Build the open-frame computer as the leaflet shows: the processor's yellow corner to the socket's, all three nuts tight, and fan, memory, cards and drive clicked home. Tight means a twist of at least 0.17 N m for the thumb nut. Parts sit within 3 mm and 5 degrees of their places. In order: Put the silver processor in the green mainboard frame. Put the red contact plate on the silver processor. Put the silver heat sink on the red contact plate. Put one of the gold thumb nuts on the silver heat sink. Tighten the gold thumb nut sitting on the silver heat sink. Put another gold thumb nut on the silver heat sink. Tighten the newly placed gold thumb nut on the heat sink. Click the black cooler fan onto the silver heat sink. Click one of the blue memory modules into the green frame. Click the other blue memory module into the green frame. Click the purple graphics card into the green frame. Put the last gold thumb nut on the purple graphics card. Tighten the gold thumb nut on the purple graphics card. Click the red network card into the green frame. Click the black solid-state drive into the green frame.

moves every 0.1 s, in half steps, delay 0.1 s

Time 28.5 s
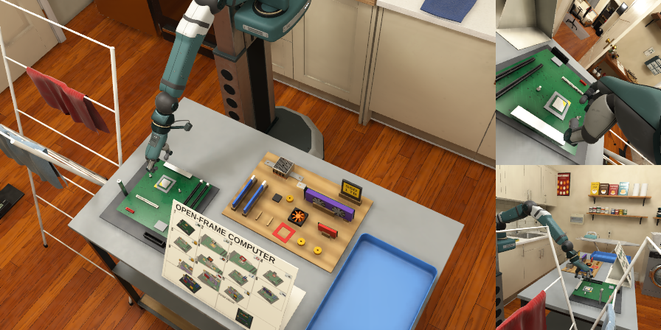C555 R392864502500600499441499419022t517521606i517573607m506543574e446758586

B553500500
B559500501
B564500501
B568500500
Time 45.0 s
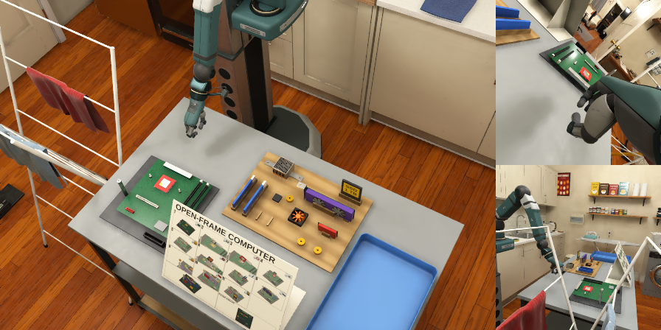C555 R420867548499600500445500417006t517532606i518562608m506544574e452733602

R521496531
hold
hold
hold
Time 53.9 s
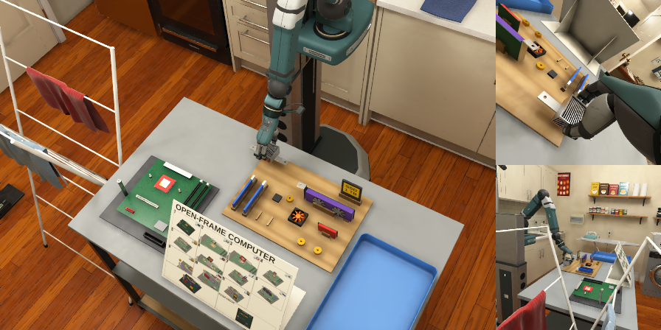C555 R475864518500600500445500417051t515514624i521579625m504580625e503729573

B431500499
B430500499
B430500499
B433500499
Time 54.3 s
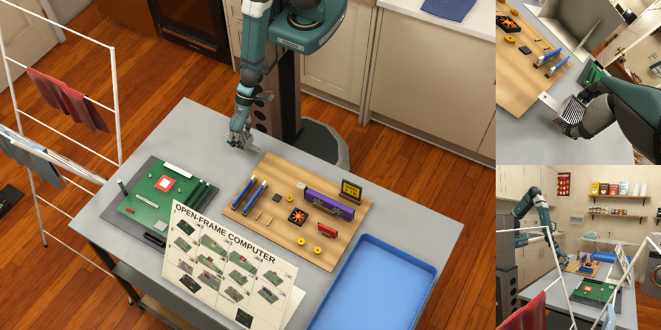C555 R451864534500600500444500417051t515514624i521579625m504580625e479729589

B438500499
Rt502521496 B445500500
B453500500
B463500500
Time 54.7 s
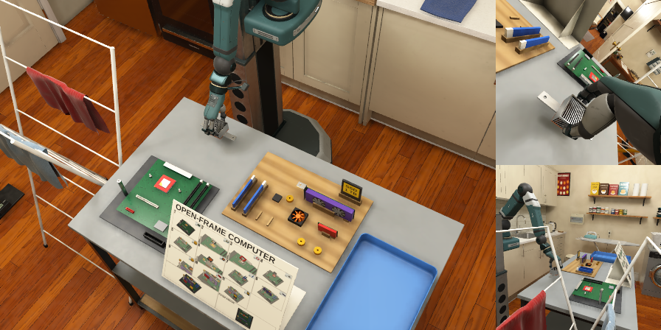C555 R429864549500600500444500417050t515514624i521580625m504580625e460729602

B475500499
B487500500
hold
hold
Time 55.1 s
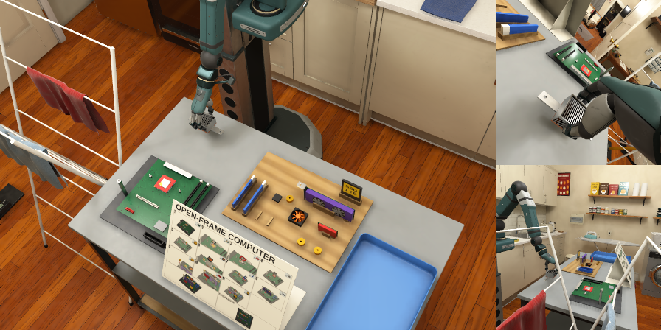C555 R423864553500600500444500417050t515514624i521580625m504580625e454729606

hold
hold
hold
hold
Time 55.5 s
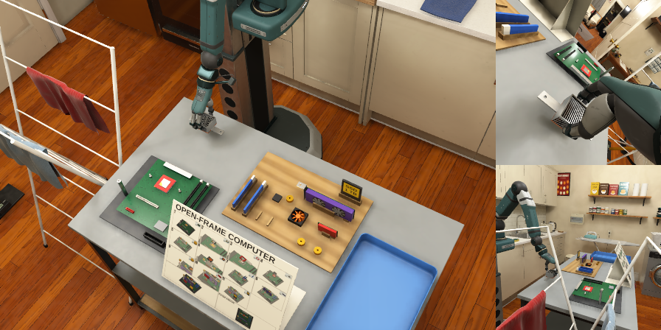C555 R423864552500600500444500417050t515514624i521580625m504580625e454729606

R498498496
R483500474
R469500451
R456502427
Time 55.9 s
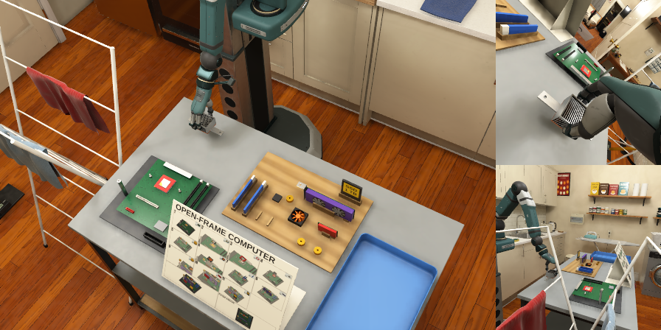C555 R421864549500600500444500417050t515514624i521580625m504580625e453731604

R448502415500498500500
R446500411
R446500411
R446500409
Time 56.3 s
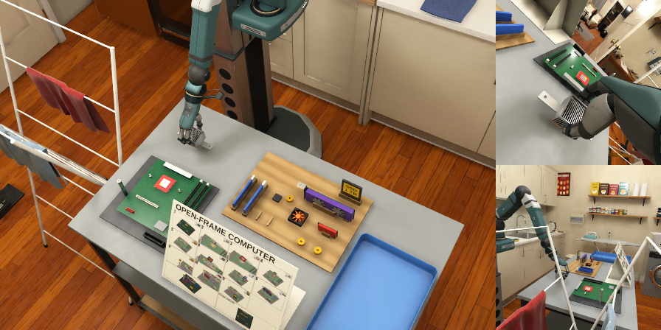C555 R411864532500600501445501417050t515514624i521580625m504580625e449739597

R444502409500498502500
R444502409
R444500411
R446500413
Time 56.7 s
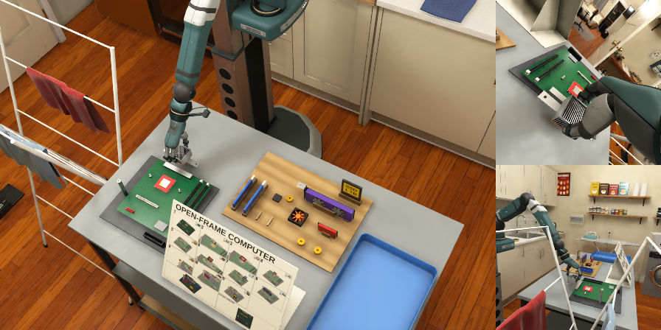C555 R398865511500600502446502416050t515514624i521580625m504580625e445751590

R448500417
R456500431
R467500447
R481498470
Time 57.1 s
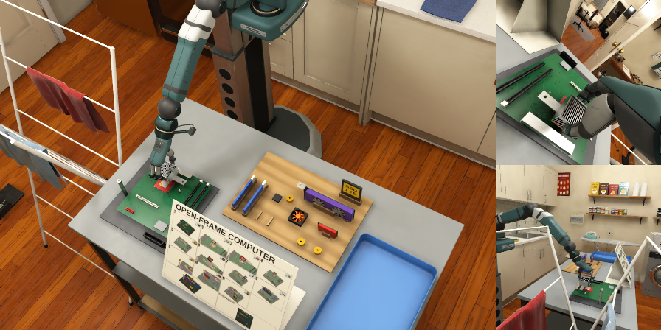C555 R389866498500600502446502416050t515514624i521580625m504580625e442765585

R494498488
hold
hold
R500506502500498502500
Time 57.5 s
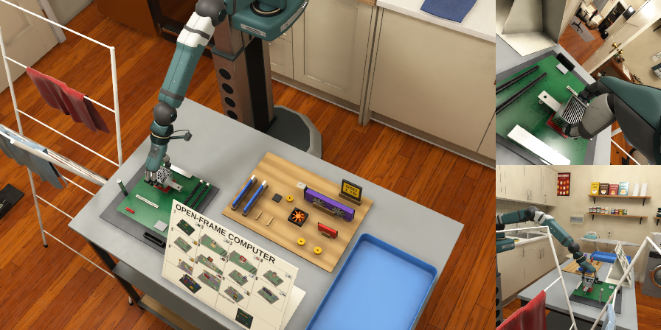C555 R388866495500600501446501416050t515514624i521580625m504580625e441767584

R500514504
R502518504500498502500
R500516502
R500514500
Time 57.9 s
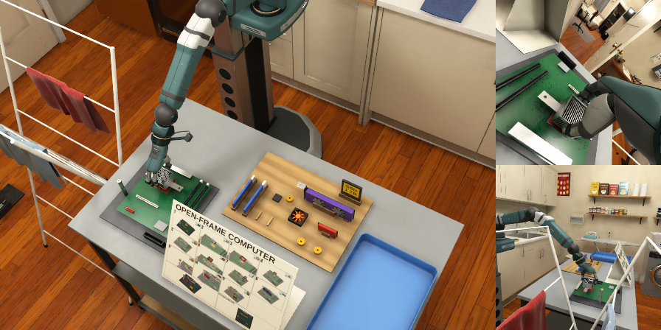C555 R388868495499600501447500415050t515514624i521580625m504580625e441769584

R500514500
R500510500
hold
hold
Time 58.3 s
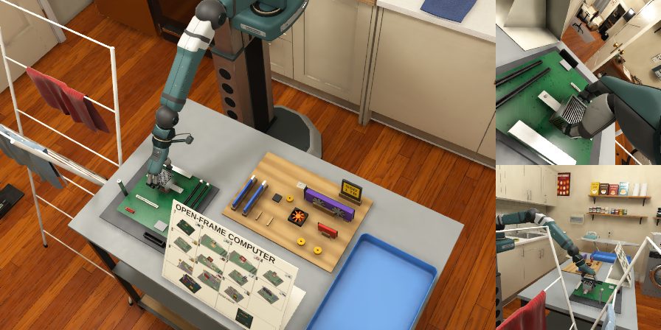C555 R388871495499600501447500415052t515513624i521580625m504580625e441770584

Rt500510499i500493499m500496499
Rt500499500i500499500m500499500
Rt500498500i500502500m500502500
Rt500496500i500504500m500504500
Rt500492500i500509500m500509500
Rm500507500
Rt500496500i500504500m500504500
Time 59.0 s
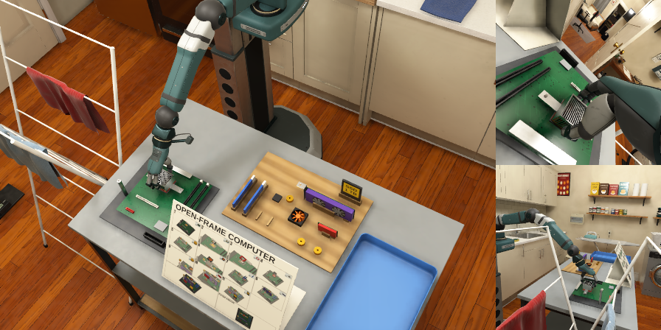C555 R388871496499600501447500415065t515507624i521587625m504587626e441770584

hold
R500488500
R502470500
R502454500
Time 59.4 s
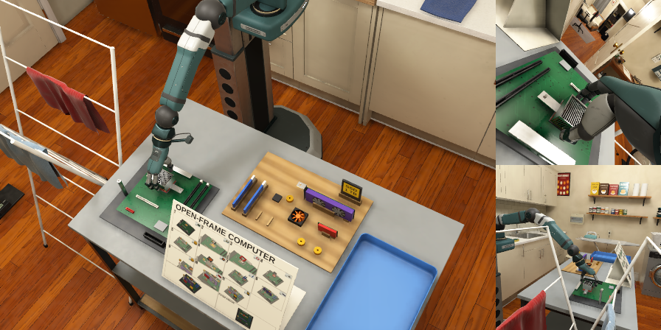C555 R388868495499600501447500415069t515505624i521589625m504589625e441768584

R502452500
R500462500
R500480500
hold
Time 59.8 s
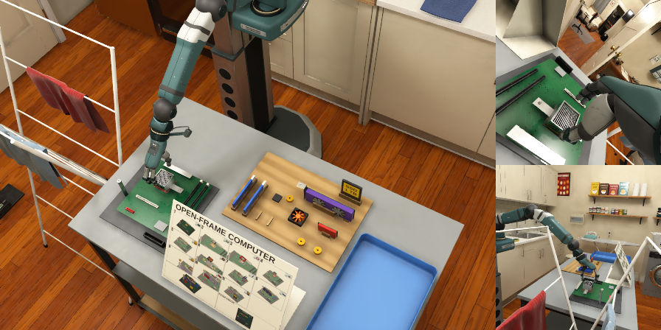C555 R388861495499600501447500415069t515505624i521589625m504589625e442764585

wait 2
Rt500499500i500502500
Rt500493501i501508501m501505501
Rt500487500i502510501m501512501
Rt500486499i502513499m502515500
Rt500490498m502512499
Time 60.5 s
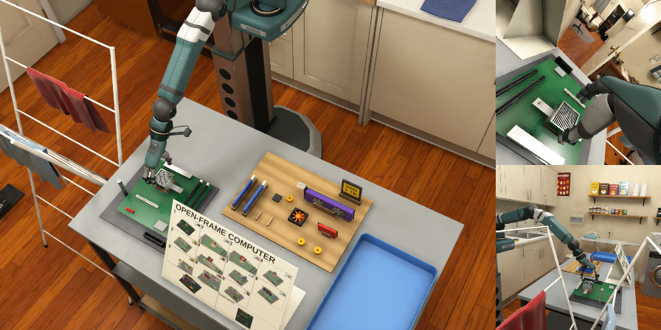C555 R388861495499600501447500415088t515495625i523599626m505597627e442764585

hold
hold
hold
R528500487500496500500t500505501i500495500m500494499
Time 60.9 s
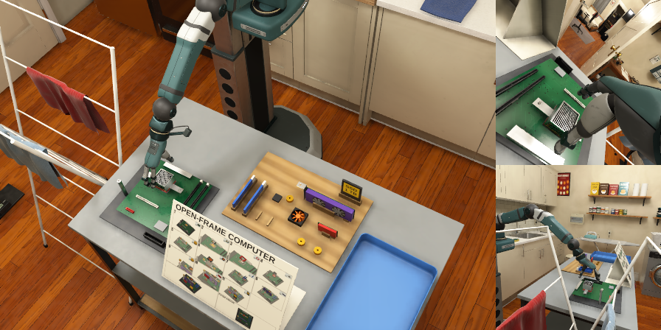C555 R388861495499600501447500415096t515488623i523604625m507606626e442764585

R557498472500490500500t500516502i500489501m500488500
R583496462500486500500t500516501i501491500m500488500
R593494458500484500500t500512500i501494498m500488500
R601494457500484500500t500510500i500494499m500488500
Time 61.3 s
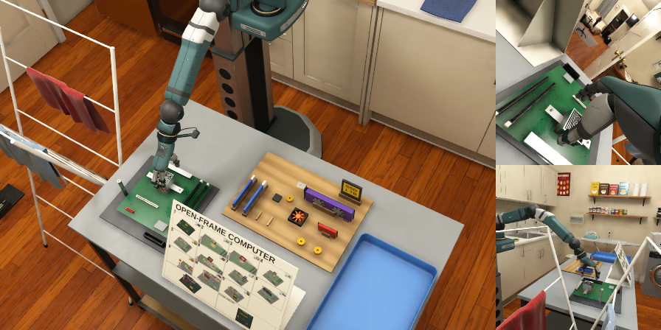C555 R400861490499600501453500412075t515503625i524592626m507594625e448762582

R605496459500484500500t500512500i500490500m500488500
R607496463500484500500t500512500i500488500m500488500
R607496467500484500500t500510500i500489500m500488500
R607496471500484500500t500508500i500489500m500495500
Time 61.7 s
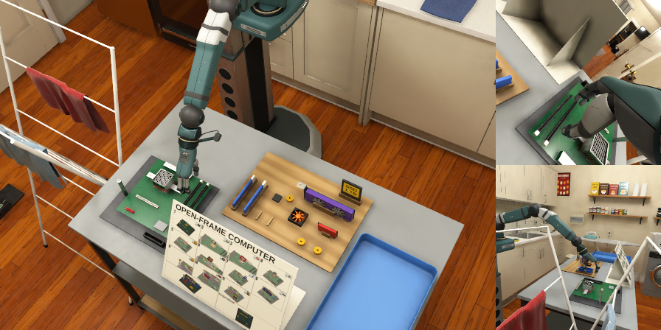C555 R421860482499600501464500407048t515516625i524580626m507579625e457760579

R607500473500484500500t500502500i500495500m500495500
R611504477500484500500t500503500i500496500m500497500
R612510481500484498500t500503499i500497499m500497499
R610514483500484500500t500500499i500499500m500499500
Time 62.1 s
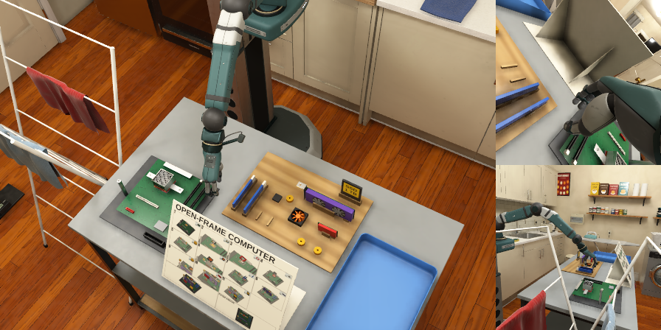C555 R442860477499600500475500403036t515521625i524572626m507572625e467759577

R608520487500484500500t500501500i500499500
R610524491500484500500t500500501
R610524495500484500500
R610524497500484500500
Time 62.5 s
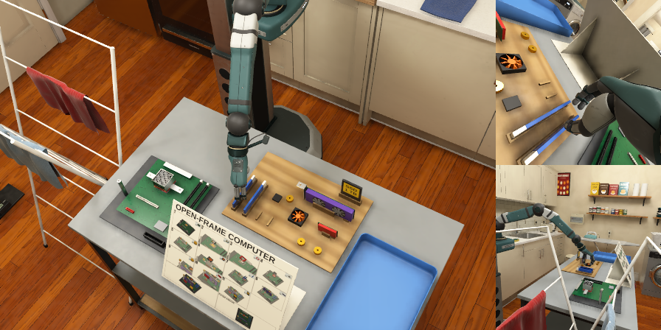C555 R464864475499600500487500401034t515522625i524571625m507572625e476760574

R608524499500484500500
R608524503500484500500t500500499
R602522505500484500500
R586518508500488498500
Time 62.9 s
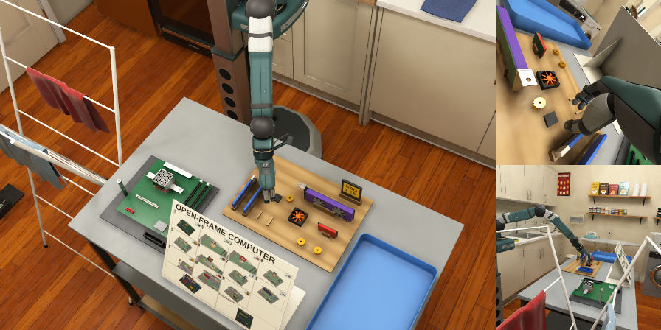C555 R486869475499600500499500400033t515523624i524571625m507572625e485762573

R566514508500490498500
R538508505
hold
hold
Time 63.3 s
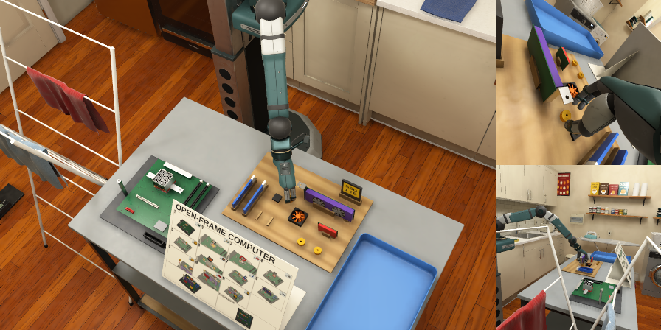C555 R497872476500600500505500400034t515523624i524571625m507572625e489763573

hold
R500512500
R500524500
R498530500500500500500
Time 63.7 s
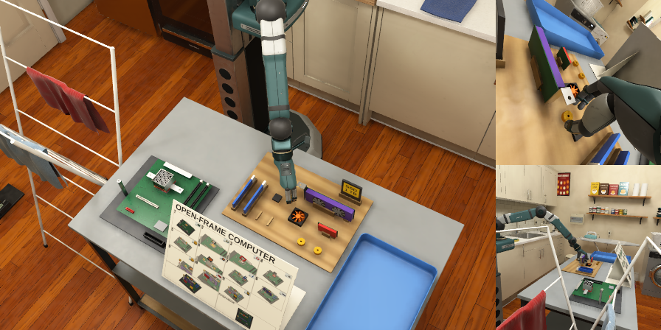C555 R497875476500600500505500400034t515523624i524571625m507572625e489765572

R500528500
R500526500
R500524500
R500516500
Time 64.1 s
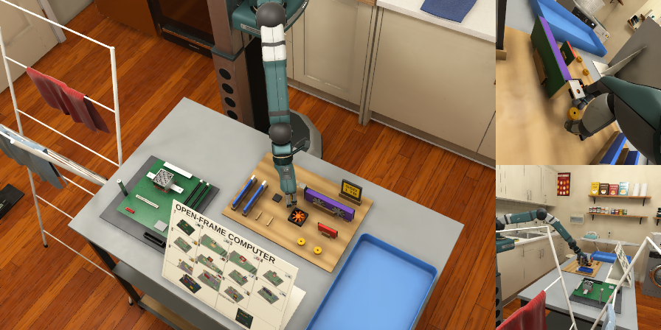C555 R497879476500600500505500400034t515523624i524571625m507572625e489769571

hold
hold
Rt500504500i500495500m500495500
hold
Ri500495500m500495500
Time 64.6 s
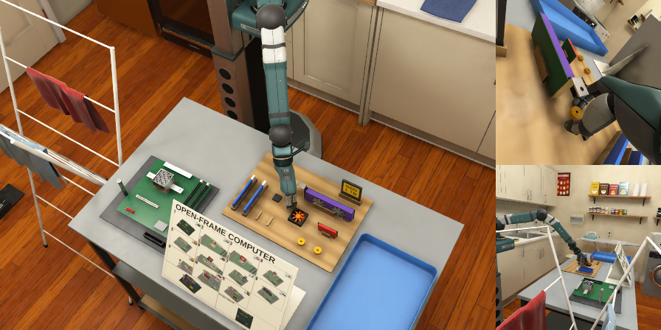C555 R497880476500600500505500400029t515524624i524568625m507569625e489769571

Rt500503500i500495500m500495500
Rt500503500i500495500m500495500
Rt500503500i500495500m500495500
Rt500499501i500495500m500499500
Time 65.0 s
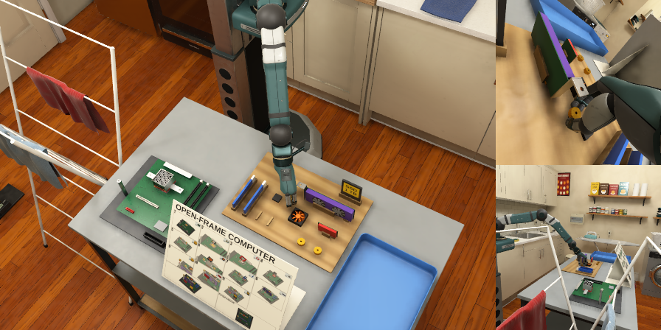C555 R497880476500600500505500400020t516527624i524562626m507563626e489769571

Rt500501500i500499500m500499500
Rt500506499i499499499m500497499
Rt501509498i499498499m500496498
Rt500507498i500498499m500497498
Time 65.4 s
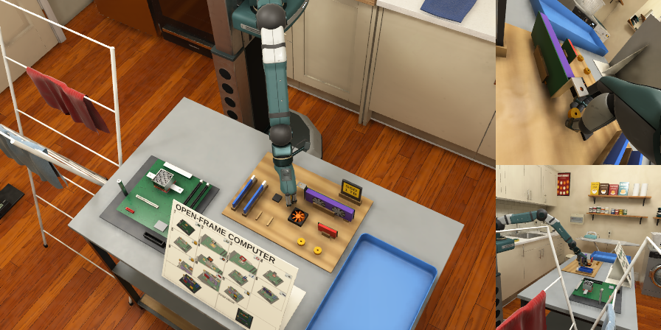C555 R497880476500600500505500400019t515528624i523561625m507562626e489769571

Rt500507498i500497499
hold
Rm499496499
hold
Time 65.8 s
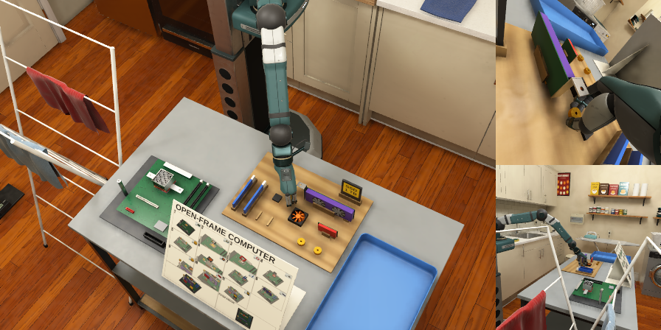C555 R497880476500600500505500400018t515528624i524561625m507563625e489769571

R500496500
R500480500
R500462500
R500442500
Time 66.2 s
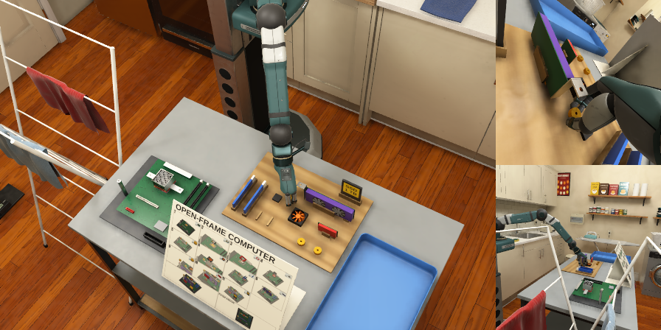C555 R497878476500600500505500400018t515528624i524561625m506562625e489766571

R494434500
R468434497500506500500t501507498
R436444494500510500500
R406464490500514500500i499496499
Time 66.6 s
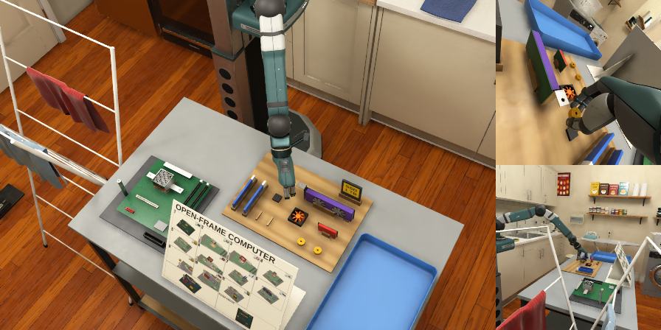C555 R493865476500600500502500400018t515529624i524561625m506563625e486758575

R390486493500518500500
R382498497500520500500
R380500501500518500500
R380500505500518500500
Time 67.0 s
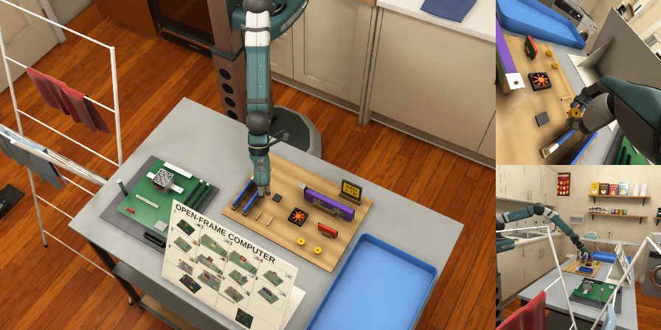C555 R471862474500600500490500401018t516528624i524561625m506562625e476758575

R382500509500518500500t500506499i499497499
R382500513500518500500
R380500517500518500500
R381498521500518500500m500497499
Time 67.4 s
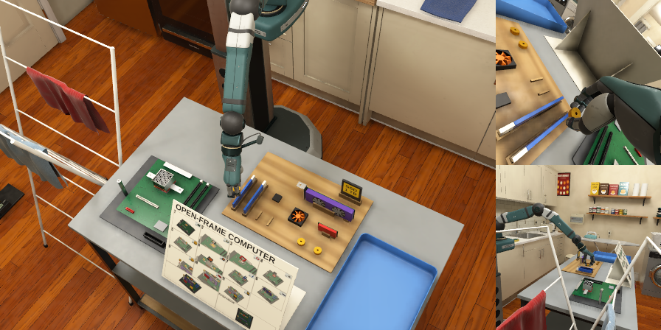C555 R447862476500600500477500403018t515528624i523561625m506562625e466760576

R383498523500518500500
R385498529500518500500
R385500533500518500500
R385498537500518502500
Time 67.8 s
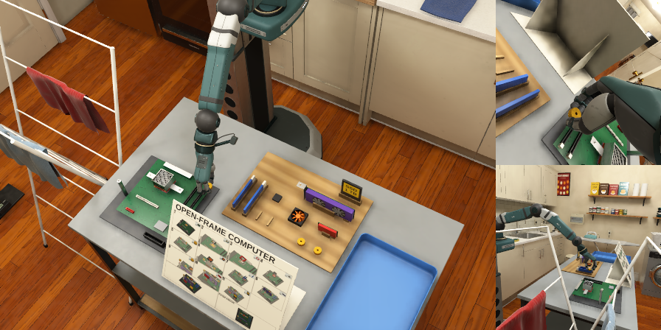C555 R421862482500600500463500407018t515528624i523561625m506562625e456762579

R387500539500518502500
R389500543500518500500
R389500547500518500500
R391498551500518500500
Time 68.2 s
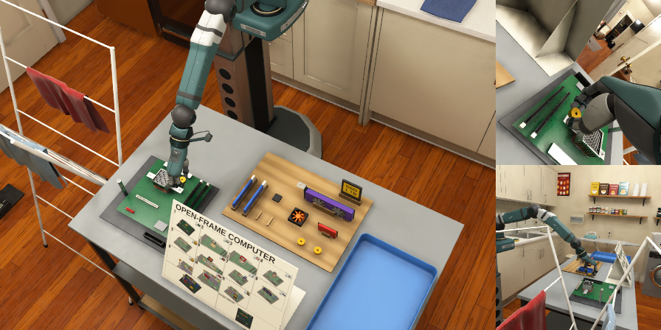C555 R401862489500600500453500412018t515528624i523561625m506562625e446763583

R393498555500518500500
R397504557500518500500
R405514555500516502500
R433532540500510502500
